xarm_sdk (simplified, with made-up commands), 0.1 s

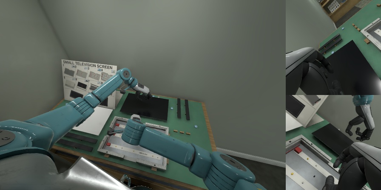R 354 202 79, -4 14 -99, 97 26 0, 13, tips 18 27 107, 17 67 108, 7 43 74. L 557 231 94, 2 -5 -100, -42 91 -5, 11, tips 18 -28 106, 18 -66 108, 6 -43 74. Base. Head 25 44. Camera 128 35 598, 65 31 -69, 43 -90 0
right.set_servo_cartesian([353.6, 202.5, 79.3, -179.9, -8.5, 104.9])
right.set_gripper_position(112)
right.move_thumb(17.7, 27.3, 106.7)
right.move_index(17.2, 66.9, 108.1)
right.move_middle(6.6, 43.1, 73.9)
left.set_servo_cartesian([556.6, 231.2, 94.3, -176.9, -0.2, -155.3])
left.set_gripper_position(101)
left.move_thumb(17.5, -28.1, 106.1)
left.move_index(17.6, -65.6, 107.6)
left.move_middle(6.2, -43.4, 74.2)
base.move(0.0, 0.0, 0.0)
head.move(25.5, 43.7)

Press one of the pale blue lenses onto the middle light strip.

right.set_servo_cartesian([352.4, 202.6, 79.9, -180.0, -8.4, 104.9])
right.move_thumb(17.6, 27.4, 106.7)
right.move_index(17.0, 66.9, 108.1)
right.move_middle(6.6, 43.1, 74.1)
left.set_servo_cartesian([555.3, 231.2, 95.2, -176.8, -0.2, -155.3])
left.set_gripper_position(100)
left.move_thumb(17.5, -28.0, 106.2)
left.move_index(17.2, -65.1, 107.7)
left.move_middle(6.2, -43.5, 74.3)
base.move(34.5, 8.0, 0.0)
